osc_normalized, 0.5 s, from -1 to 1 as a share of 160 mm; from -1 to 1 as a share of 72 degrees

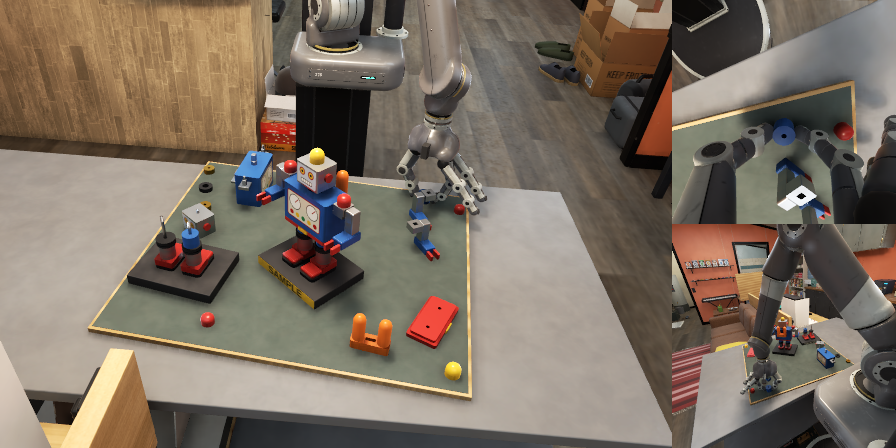R 410 241 38, 1 0 -100, 43 90 0, 25, tips 0 -25 176, 30 125 157, 0 23 178, -30 125 157. Base. Camera 1499 43 752, -80 -1 -60, -4 100 5

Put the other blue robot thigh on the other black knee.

[0.000, 0.000, 0.000, 0.000, 0.000, 0.000, 0.90, 0.000, 0.088, -0.027, 0.000, -0.086, 0.067, 0.000, -0.127, -0.044, 0.000, -0.078, 0.062, 0.000, 0.000, 0.000]
